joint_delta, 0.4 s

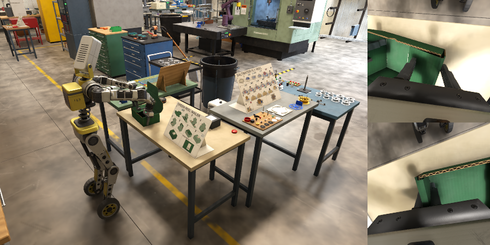R joints 85 25 -121 75 105 -65 49, 452 -152 24, -21 1 -98, 6 100 0, 9. L joints 67 30 -82 85 84 -73 49, 463 65 82, -6 -30 -95, 5 95 -31, 63. Torso joints 463. Base. Camera -488 -1926 1120, 53 70 -48, 80 -61 0

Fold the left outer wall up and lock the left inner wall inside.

R500500500500500500500491 L528390436387461398527499 B500500500
